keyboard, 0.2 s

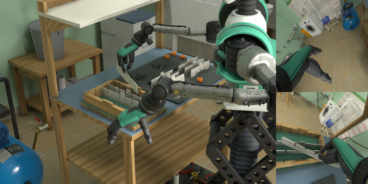R -83 874 1888, -5 100 -1, -96 -5 -28, 0, tips 15 40 124, 16 54 126, 7 45 65, -10 42 58, -22 41 52. L -43 764 1135, 0 100 0, 98 0 -22, 96, tips 15 12 123, 21 -106 124, 4 -106 125, -13 -107 122, -28 -104 102. Base. Camera 1833, -1 47 88, 100 3 0

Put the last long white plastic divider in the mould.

R> a13 s39 q8
